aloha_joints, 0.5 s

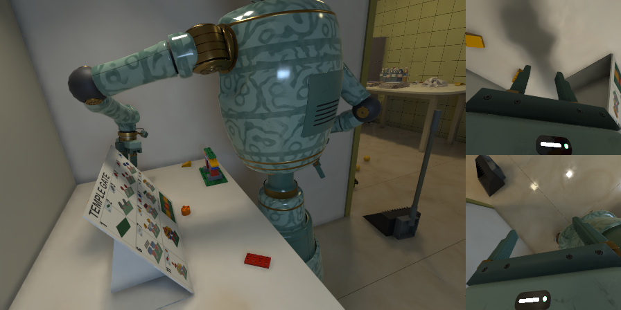R joints -44 9 0 117 134 111 113, 26 -335 732, -34 -30 -89, -62 78 -3, 110. L joints 77 58 -102 92 95 -85 -13, 439 398 877, -3 18 -98, -98 -20 -1, 50. Torso joints 396. Base. Camera -492 624 1240, 72 -59 -37, -66 -75 -8
[1.338, 1.020, -1.773, 1.612, 1.666, -1.490, -0.227, 0.45, -0.761, 0.151, -0.004, 2.046, 2.341, 1.930, 1.978, 1.00, 0.396, 0.000, 0.000, 0.000]

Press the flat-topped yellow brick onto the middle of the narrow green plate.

[1.220, 1.006, -1.677, 1.177, 1.655, -1.265, -1.035, 0.45, -0.760, 0.152, -0.004, 2.046, 2.341, 1.931, 1.978, 1.00, 0.396, 0.000, 0.000, 0.000]
